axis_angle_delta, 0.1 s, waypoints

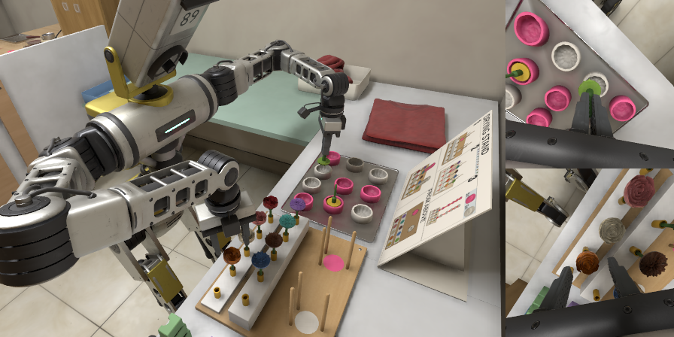R 318 -80 931, 0 7 -100, 57 82 5, 54. L 312 388 909, 0 -7 -100, -57 82 -6, 5. Base. Camera 655 -426 1489, -49 63 -60, 81 59 -4

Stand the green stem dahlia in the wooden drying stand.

right position: 0.3 0.3 2.0; rotation: 1.00 -0.03 0.00 4.4
left position: 0.3 -1.0 2.2; rotation: -1.00 0.02 0.02 4.5; gripper: 0.6
base: 0.0 0.0 0.0
